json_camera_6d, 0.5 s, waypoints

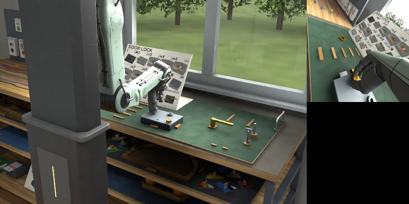R 1 34 1733, -1 93 37, -7 -37 93, 15, tips 21 34 149, 31 68 150, 8 68 150, -13 49 76. Base. Camera 735, 1 -93 -37
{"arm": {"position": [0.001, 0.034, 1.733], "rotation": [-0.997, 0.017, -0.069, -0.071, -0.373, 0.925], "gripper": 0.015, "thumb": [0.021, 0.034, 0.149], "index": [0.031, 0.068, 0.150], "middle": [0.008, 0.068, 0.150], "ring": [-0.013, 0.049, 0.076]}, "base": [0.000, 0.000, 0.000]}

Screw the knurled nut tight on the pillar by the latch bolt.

{"arm": {"position": [0.002, 0.035, 1.731], "rotation": [-0.976, -0.092, 0.199, 0.219, -0.359, 0.907], "gripper": 0.000, "thumb": [0.022, 0.058, 0.141], "index": [0.028, 0.056, 0.145], "middle": [0.007, 0.057, 0.144], "ring": [-0.013, 0.050, 0.070]}, "base": [0.000, 0.000, 0.000]}
